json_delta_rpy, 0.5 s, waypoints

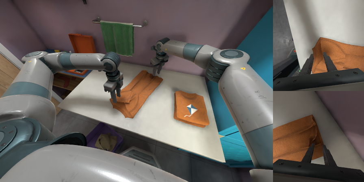R 771 54 62, 15 3 -99, 70 -71 8, 36. L 418 255 82, -7 4 -100, 100 -3 -7, 43. Base. Head 18 50. Camera 129 25 571, 61 20 -77, 31 -95 0

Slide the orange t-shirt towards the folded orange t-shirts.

{"right": {"position": {"x": 14.8, "y": 31.1, "z": -12.8}, "rotation": {"roll": 7.2, "pitch": -1.8, "yaw": -16.0}}, "left": {"position": {"x": 0.1, "y": 0.1, "z": -0.1}}, "base": {"forward": 0.2, "left": 0.0, "turn_left": 0.0}}
